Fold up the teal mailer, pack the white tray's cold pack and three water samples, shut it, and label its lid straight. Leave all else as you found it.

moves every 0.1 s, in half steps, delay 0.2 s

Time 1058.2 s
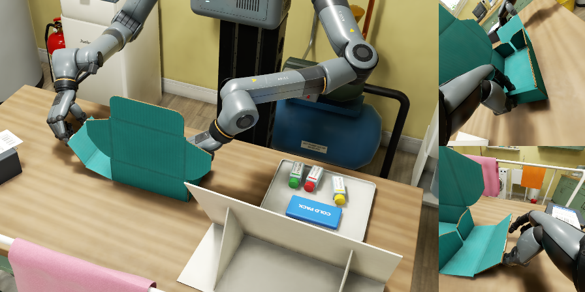C540 R412738539541585468452491413035t517512624i527581625m506544575r487541567e429714660 L491737512501600496600499503000t513466622i524449621m506454561r486457556e592682555

R537462486492496527500
R537454486491496529500
R537458484489494529500
R539466484487488528500
R539474484487484528500
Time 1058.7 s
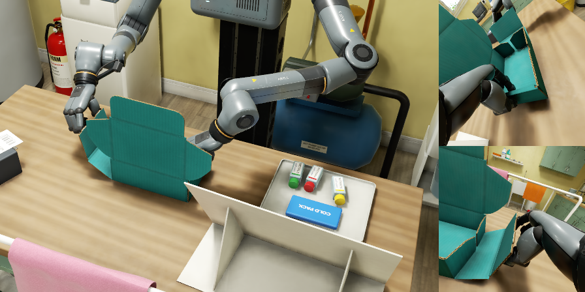C540 R422729536523590463458475413035t517512624i527581625m506544575r487541567e434717660 L491737512501600496600499503000t513466622i524449621m506454561r486457556e592682555

R539478484487482528500
R541486482490478527500
R544492481492474523500
R544498477497470520500
R542502476501468516500
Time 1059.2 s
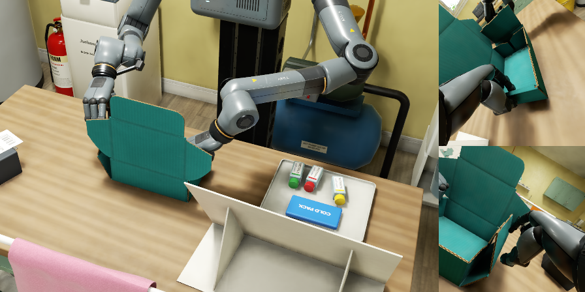C540 R433722533506589455482457412035t517512624i527581625m506544575r487541567e434717661 L491737512501600496600500503000t513466622i524449621m506454561r486457556e592682555

R535512481502466514500
R525522486502466514500
R516532488506470515500
R512538488511474518500t500502500i500498500
R508534485520480515500t500505500i500495500r500500499
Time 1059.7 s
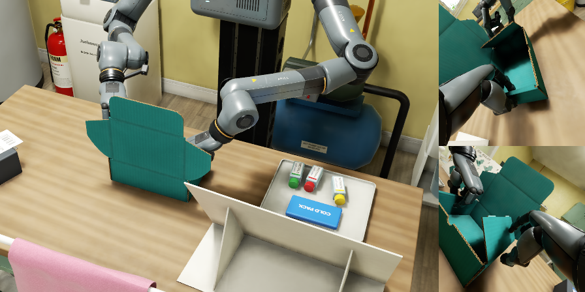C540 R442724529505590457516457411035t517512624i527582625m506544575r487541567e424711657 L491737512501600496600499503000t513466622i524449621m506454562r486457556e592682555

R504526486528486513500t501514499i499486499m500500497r500500497
R502520488531484511500t501522496i498478496 L509536497
R502518490531480509500t502530492i497470491m500500497r500500497
R502518490531480507500t503524493i498477493m500500497r500500497
R504514488529480507500t504522494i499483495m500500497r500500497
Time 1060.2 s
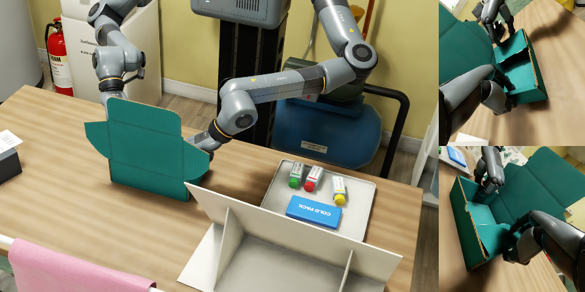C540 R444730528498597477537479409017t516523623i526569624m506544572r487541564e414702647 L491737512501600496600499503000t513466622i524449621m506454562r486457556e592682555

R506512489525476510500t504516497i499493499m500500497r500500497
R508514489518470511500t504512498i500499501m500500497r500500497 L509536497
R507514491516470513500t503507499i500502502m500500497
R506516491516470513500t504507499i501504502m500500497r500501497
R504518490518470513500t504507498i500501500m500500497
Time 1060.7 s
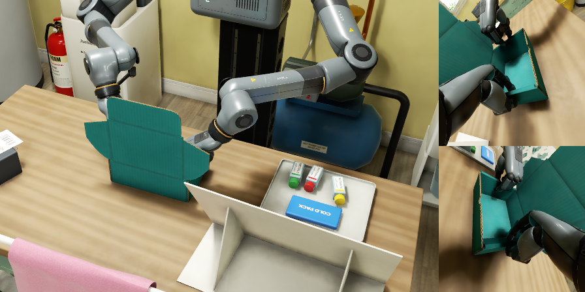C540 R443732529491600497558503418003t515531622i524557621m506544568r487541560e410693634 L491737512501600496600499503000t513466622i524449621m506454562r486457556e592682555

R501516494516470513500t503511498i499494499m500500497
R498512498511480510500t502510498m500501498r500501499
R496508499t501511498i499491498
R496508499t501507499i499494498r500501499 L509536497
R496510499502500500500t501503500i500497499
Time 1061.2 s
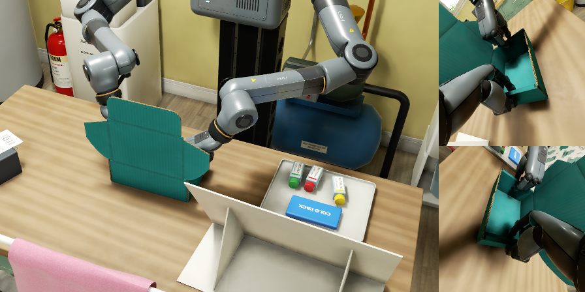C540 R443733529480598506573519435004t516533622i525560624m506545564r487542557e411687625 L491737512501600496600499503000t513466622i524449621m506454562r486457556e592682555

Rt501500500i500498499 L509536497
Rt501498500i500499500m500500501r500500501
Rm500499503r500499503
Rt501509497i499489496m500499504
Rt501508498i499491497r500499503
Rt501504499i500495498m500500502
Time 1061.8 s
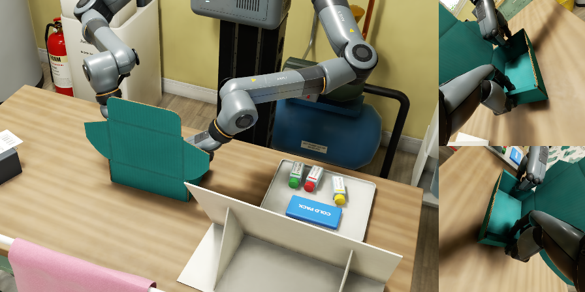C540 R443733529480598506574519435005t517532622i525562624m506544565r487542558e411687625 L491737512501600496600499503000t513466622i524449621m506454562r486457556e592682555

Rt501504499i499495498m500500502r500499502
Rt501505499i499493498
Rt501506499i499491498
Rt501507498i499490497
Rt501508498i499489497
R497508495t502509497i499488496
Rt502510497i499487496m500500499
Rt502511496i499487495r500501499
Rt502512496i499486494
Rt502513496i499485494m500500499
Rt503514495i499484494
R495508495499502494500t503515495i499483494m500500498r500500499
R492508497495502483500t503516494i499482493m500500498r500500498
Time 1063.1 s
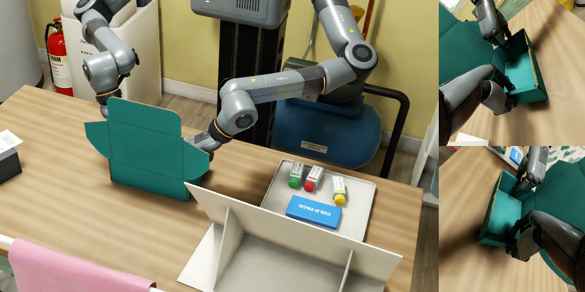C540 R443734529480598506574519435002t516534622i525562624m506544568r487542560e411687625 L491737512501600496600499503000t513466622i524449621m506454562r486457556e592682555

R492510499494500477500t503514495i499484494m500500497r500501497
R492512497494500477500t503512497i499486495
R495510495494502485500t502510497i499487495m500501498
R497510495499502494500t502509498i499488496r500500499
R497510495500500498500t502508498
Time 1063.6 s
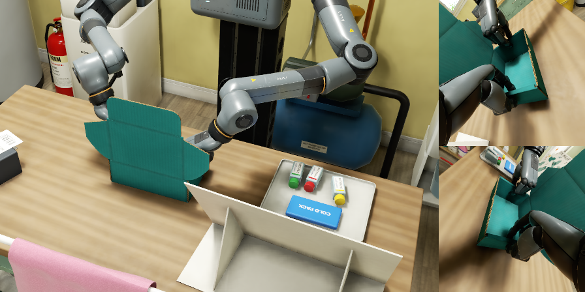C540 R443734530495600501575505435001t516536622i525561624m506544565r486543558e410689629 L491737512501600496600499503000t513466622i524449621m506454562r486457556e592682555

Rt502507498
Ri499488496
Rt503509497i499487495
Rt504518493i498478490r500500501
Rt505524489i498472486
Rt505525489i498472486
Rt505525489i497471485r500500499
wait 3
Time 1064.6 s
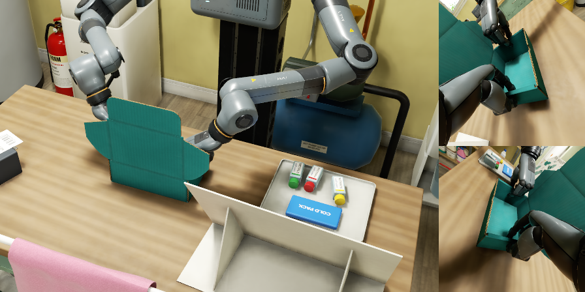C540 R443734530498600500575501434000t515536622i525560624m506545564r486543557e410690630 L491737512501600496600499503000t513466622i524449621m506454562r486457556e592682555

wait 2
R497518495t505521491i498476489
R499526496t505518493i498479491
R499532496t505515495i499481493
R497540495t505514495i499483493
R497546495t503514495i499485494 L509536497
R496552497t503514495i499487495
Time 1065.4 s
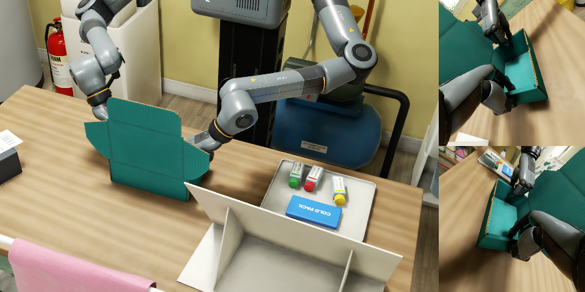C540 R443734529498600499575500434001t515535622i525559623m506545564r486542556e410690630 L491737512501600496600499503000t513466622i524449621m506454562r486457556e592682555

R494550499t504515496i499489497
Rt505514496
hold
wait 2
R492540499t505513497i499488496 L507536497
R492546499
